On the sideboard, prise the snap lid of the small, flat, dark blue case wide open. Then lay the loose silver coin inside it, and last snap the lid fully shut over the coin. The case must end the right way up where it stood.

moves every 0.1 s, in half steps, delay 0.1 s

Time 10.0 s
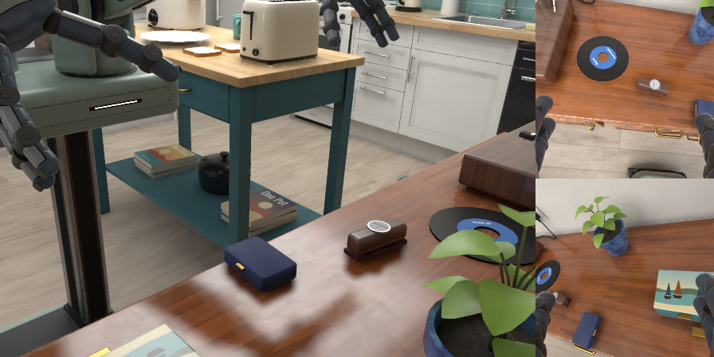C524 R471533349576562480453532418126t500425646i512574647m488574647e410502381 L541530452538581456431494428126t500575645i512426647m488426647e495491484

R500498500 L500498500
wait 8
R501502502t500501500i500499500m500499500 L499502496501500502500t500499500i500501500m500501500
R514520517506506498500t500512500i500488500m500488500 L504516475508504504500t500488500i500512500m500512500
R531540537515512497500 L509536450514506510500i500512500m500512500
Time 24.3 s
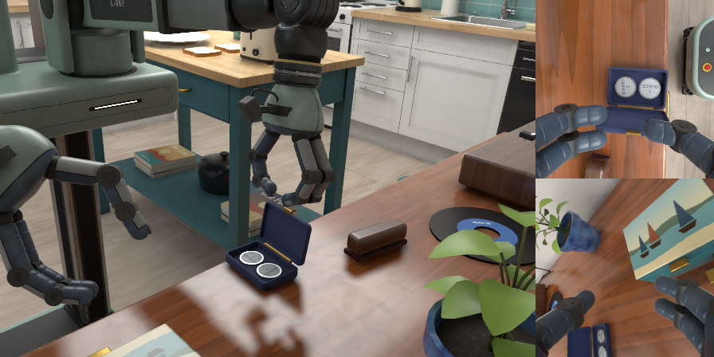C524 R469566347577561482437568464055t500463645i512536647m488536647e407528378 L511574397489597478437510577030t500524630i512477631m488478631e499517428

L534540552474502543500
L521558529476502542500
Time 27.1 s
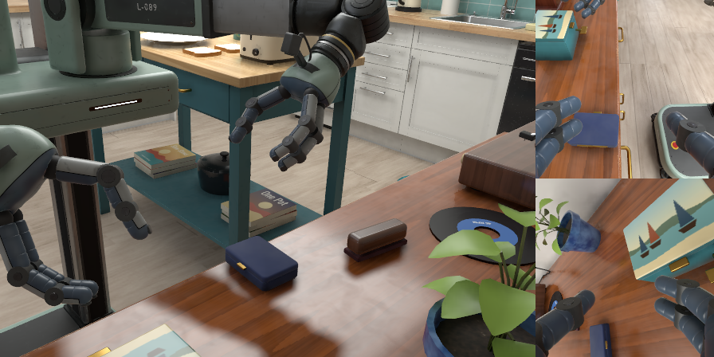C524 R469566347577561482437568464055t500463645i512536647m488536647e407528378 L503560410440564452437500578080t500549645i512452647m488452646e517522451

L500496500
hold
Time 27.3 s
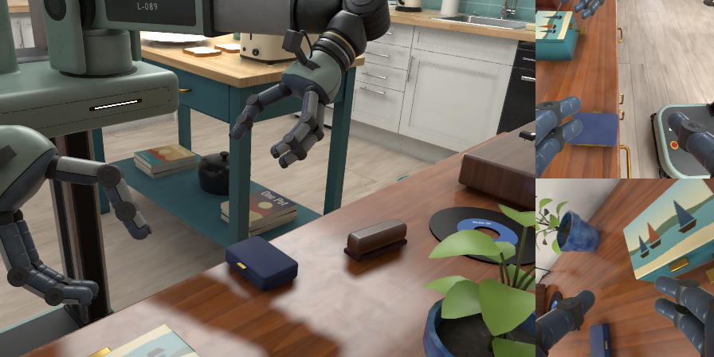C524 R469566347577561482437568464055t500463645i512536647m488536647e407528378 L503560410440564452437500578081t500549645i512452647m488452646e517522451

hold
hold
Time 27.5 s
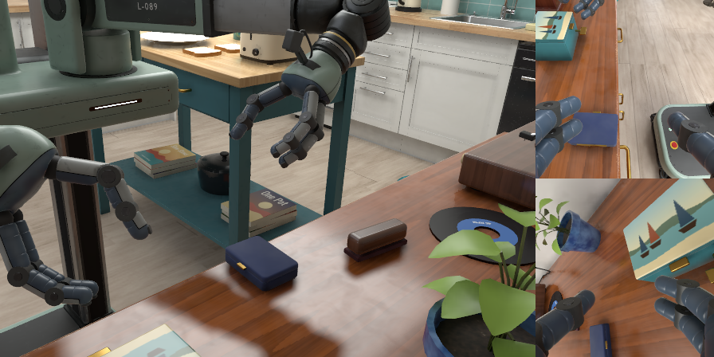C524 R469566347577561482437568464055t500463645i512536647m488536647e407528378 L503560410440564452438500578081t500549645i512452647m488452646e517522451

hold
hold
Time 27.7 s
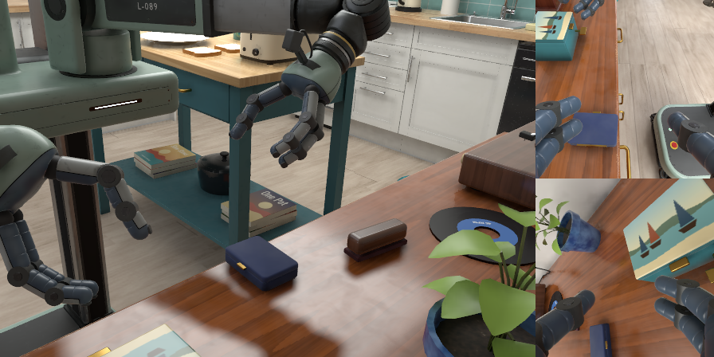C524 R469566347577561482437568464055t500463645i512536647m488536647e407528378 L503560410440564452438500578081t500549645i512452647m488452646e517522451

hold
hold
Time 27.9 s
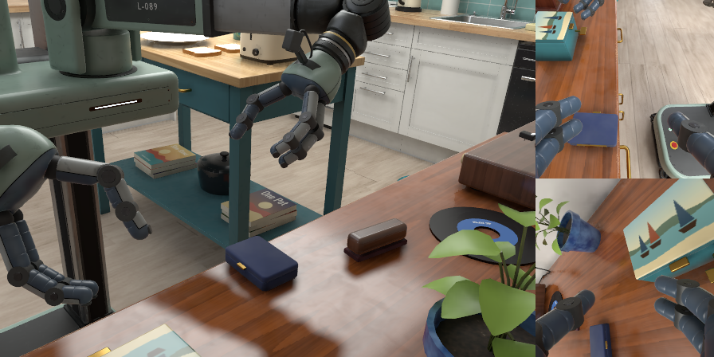C524 R469566347577561482437568464055t500463645i512536647m488536647e407528378 L503560410440564452438500578081t500549645i512452647m488452646e517522451

done
